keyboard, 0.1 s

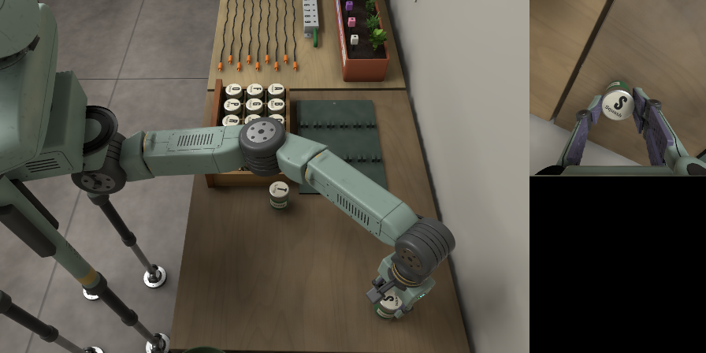R 232 860 294, 0 100 0, -51 0 86, 47. Base. Camera 930, -3 82 58, 100 3 0

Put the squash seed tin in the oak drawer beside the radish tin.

> r7 x3
